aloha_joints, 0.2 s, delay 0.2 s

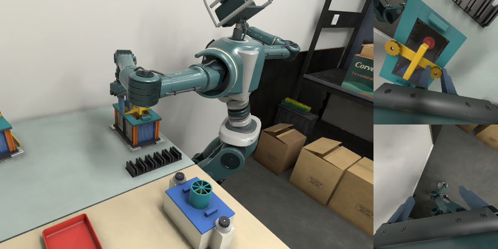R joints 89 143 -68 137 -73 104 -104, 101 -469 217, 0 0 -100, -98 -18 0, 110. L joints 101 75 -99 124 -87 89 38, 361 312 141, 0 0 -100, 17 99 -1, 25. Torso joints 380. Base. Camera -187 1073 613, 30 -82 -49, -91 -39 11
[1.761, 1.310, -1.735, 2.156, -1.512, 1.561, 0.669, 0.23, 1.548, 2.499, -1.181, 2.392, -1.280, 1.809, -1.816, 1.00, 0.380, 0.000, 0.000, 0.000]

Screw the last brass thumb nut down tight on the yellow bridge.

[1.718, 1.309, -1.687, 2.155, -1.519, 1.567, -0.154, 0.00, 1.548, 2.498, -1.182, 2.391, -1.281, 1.808, -1.816, 1.00, 0.380, 0.000, 0.000, 0.000]
